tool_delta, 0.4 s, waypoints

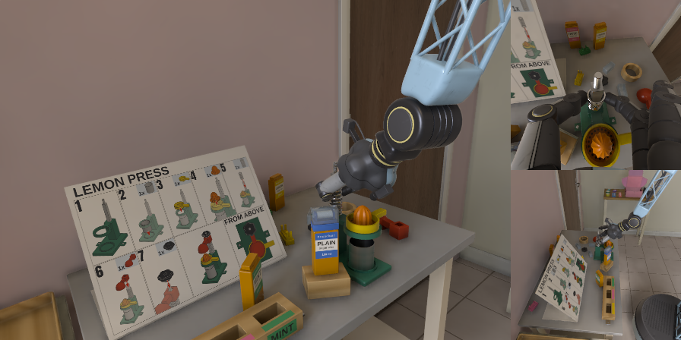R 163 287 701, -30 66 69, 92 0 40, 25, tips 0 -26 175, 30 105 172, 0 23 178, -30 95 176. Base. Camera 456, -2 30 95, 100 8 0

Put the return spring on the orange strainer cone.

R500500500500500500502t500499500i500501500m500501500r500501500
